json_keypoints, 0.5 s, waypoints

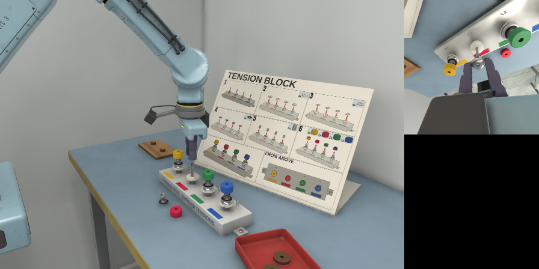R 549 -154 113, -1 0 -100, -30 -95 0, 23. Camera 161 -805 427, 51 79 -34, 84 -54 0
{"arm": {"points": [549.3, -154.0, 233.3, 555.1, -133.1, 113.3, 542.1, -174.0, 113.3]}}

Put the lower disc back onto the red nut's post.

{"arm": {"points": [552.1, -156.1, 223.0, 554.2, -146.1, 103.0, 548.0, -165.1, 102.9]}}
